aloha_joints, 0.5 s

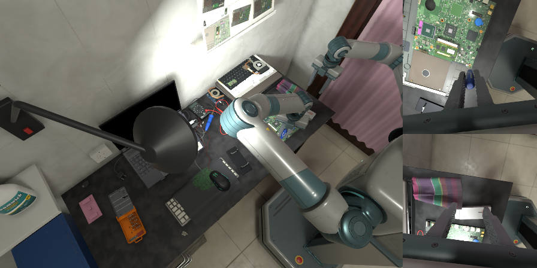R joints 67 61 -58 122 87 -106 -32, 497 -347 148, 0 0 -100, -100 1 0, 60. L joints 110 8 -114 119 99 -63 41, 433 -32 115, -1 0 -100, -90 -44 0, 19. Torso joints 626. Base. Camera 252 577 1131, 39 -27 -88, -65 -76 -5
[1.920, 0.137, -1.988, 2.080, 1.723, -1.092, 0.715, 0.15, 1.178, 1.065, -1.013, 2.126, 1.516, -1.847, -0.560, 0.47, 0.626, 0.000, 0.000, 0.000]

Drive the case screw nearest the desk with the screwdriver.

[1.865, 0.157, -1.930, 2.089, 1.683, -1.165, -0.501, 0.00, 1.179, 1.065, -1.012, 2.126, 1.518, -1.849, -0.560, 0.47, 0.625, 0.000, 0.000, 0.000]
